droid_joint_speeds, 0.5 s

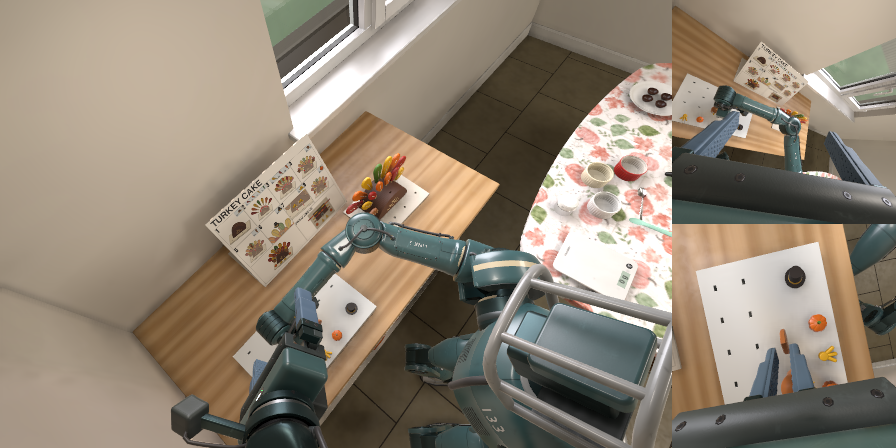R joints 95 20 -103 71 -80 101 -2, 501 -157 109, -25 -25 -94, -78 62 4, 16. L joints 130 8 -55 44 -67 95 -144, 449 -23 651, 22 -74 -63, -51 -64 57, 110. Torso joints 377. Base. Camera 338 65 1114, 9 -47 -88, -100 -4 -8

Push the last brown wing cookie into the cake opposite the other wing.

[-0.06, 0.06, -0.10, 0.11, -0.04, -0.15, 0.05, 0.83, 0.00, 0.00, 0.00, -0.01, 0.00, 0.00, 0.00, 0.00, -0.001, 0.000, 0.000, 0.000]
